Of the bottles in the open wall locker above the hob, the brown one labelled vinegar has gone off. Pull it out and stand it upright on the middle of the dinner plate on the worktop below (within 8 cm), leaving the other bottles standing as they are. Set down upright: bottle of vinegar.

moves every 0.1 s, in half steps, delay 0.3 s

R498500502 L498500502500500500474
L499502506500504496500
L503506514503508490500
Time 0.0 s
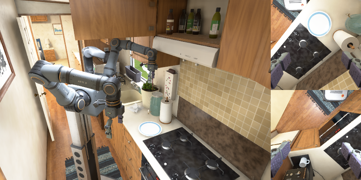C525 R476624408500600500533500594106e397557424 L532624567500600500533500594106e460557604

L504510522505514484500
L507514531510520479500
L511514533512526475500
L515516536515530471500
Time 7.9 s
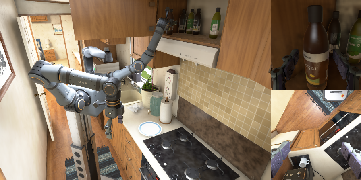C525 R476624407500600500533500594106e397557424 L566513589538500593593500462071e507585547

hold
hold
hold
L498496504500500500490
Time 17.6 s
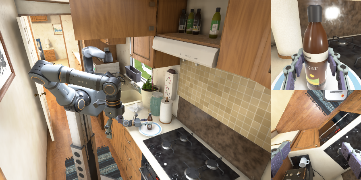C525 R476624408500600500533500594106e397557424 L532733574599500510510500401048e414684590

hold
hold
hold
hold
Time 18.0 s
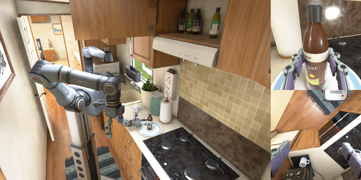C525 R476624408500600500533500594106e397557424 L532733574599500510510500401048e415684590

hold
L496500502
L480500500
L456498498
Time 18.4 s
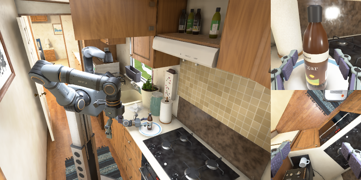C525 R476624408500600500533500594106e397557424 L533733574599500510510500401081e415684590

L428492493
L404484491
L394472490
L394464490
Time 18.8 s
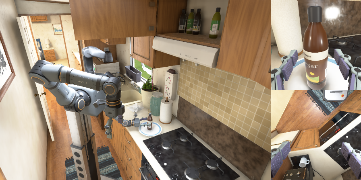C525 R476624408500600500533500594106e397557424 L530733574599500510510500401081e412683589

L412464494
L432468496
L460478498
hold
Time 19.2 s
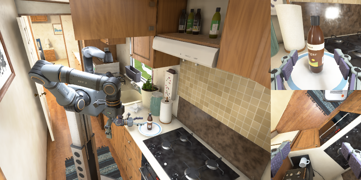C525 R476624408500600500533500594106e397557424 L513729572599500510510500401080e399675587

L494498501
hold
hold
hold
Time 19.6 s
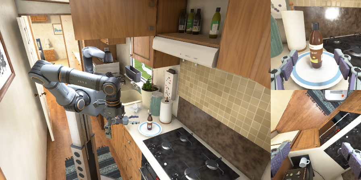C525 R476624408500600500533500594106e397557424 L504725572599500510510500401080e392669586

hold
hold
L500504500
hold
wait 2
